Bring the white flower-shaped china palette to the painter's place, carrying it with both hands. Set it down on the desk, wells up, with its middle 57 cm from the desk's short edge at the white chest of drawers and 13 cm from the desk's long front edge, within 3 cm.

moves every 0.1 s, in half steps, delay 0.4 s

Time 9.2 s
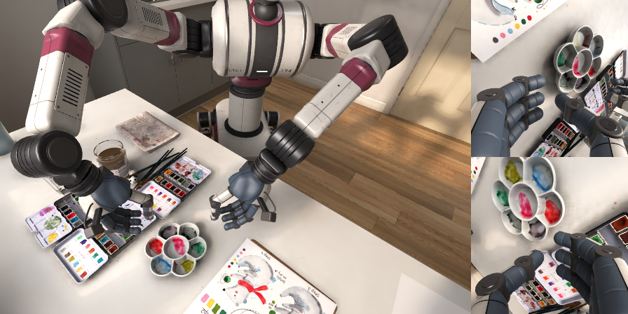C544 R455624321541591511412542477013t500484645i523514646m500514646r477514646e434539388 L498624325446583486420444478012t500516645i523486646m500486646r477486646e579550390

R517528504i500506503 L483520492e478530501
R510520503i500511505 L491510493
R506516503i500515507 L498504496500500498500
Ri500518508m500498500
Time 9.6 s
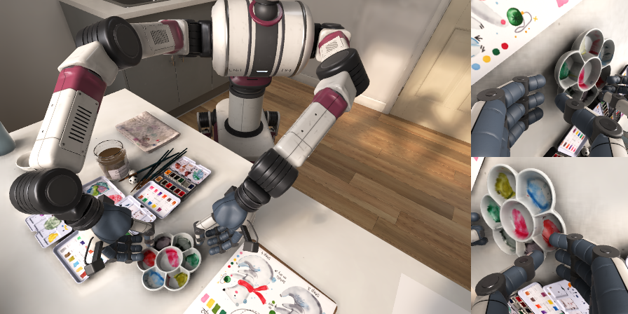C544 R457632315541591510412542477014t500484645i523506642m500515646r477514646e439549382 L491633319446583485420444478012t500516645i523486646m500486646r477486646e568564390

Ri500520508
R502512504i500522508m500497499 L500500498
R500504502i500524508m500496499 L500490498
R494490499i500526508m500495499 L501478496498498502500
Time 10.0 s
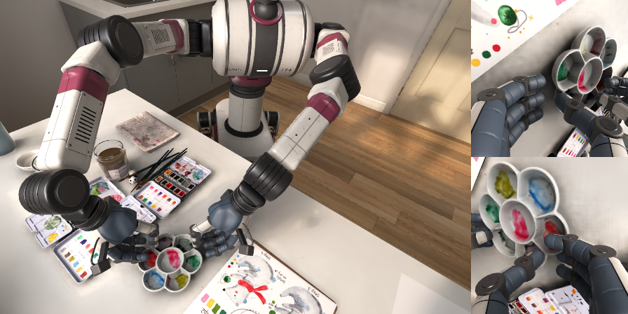C544 R459632315541591509412542477015t500484645i523504642m500517647r477514646e439549383 L490633319446583485420444478012t500516645i523486646m500486646r477486646e566566390

R487472494504506499500i500527508m500494499 L505466491497490508500
R480466484502516500500i500525505m500492498 L508468487496482513500
R475484475502526500500i500513501m500495498 L508482483494478517500
R478512473502526500500i500496498m500500499 L501504480494478517500
